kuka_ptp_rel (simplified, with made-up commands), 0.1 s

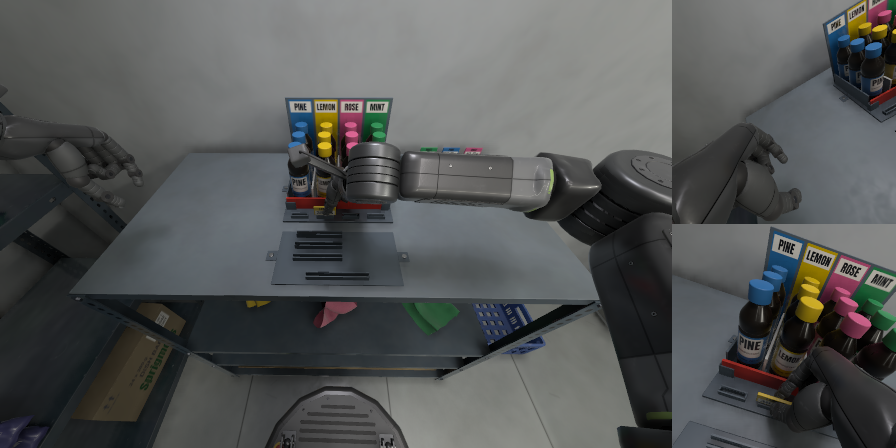R joints 102 24 -89 111 53 -76 104, 512 33 941, 8 34 -94, 99 -10 5, 0, tips 15 34 125, 17 51 125, 6 45 63, -10 43 56, -22 42 50. L joints 126 85 -87 117 93 -81 38, 424 360 1055, 1 -18 -98, -100 -2 0, 22, tips 15 -21 124, 15 -73 126, 6 -43 74, -10 -40 66, -22 -39 59. Torso joints 207. Base. Head 2 40. Camera 141 4 1290, 67 2 -74, 3 -100 0

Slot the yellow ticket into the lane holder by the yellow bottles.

R: PTP_REL {A1 0.66, A2 -0.01, A3 0.39, A4 -0.10, A5 0.88, A6 -0.27, A7 -0.32}
R: GRIP(2.7)
R: SET_thumb({thumb_x -0.3, thumb_y -3.3, thumb_z -0.1})
R: SET_index({index_x -1.0, index_y 5.9, index_z 0.2})
R: SET_middle({middle_x 0.0, middle_y 0.0, middle_z 1.3})
R: SET_ring({ring_x 0.1, ring_y -0.6, ring_z 2.0})
R: SET_little({little_x -0.2, little_y -0.5, little_z 1.5})
L: GRIP(21.9)
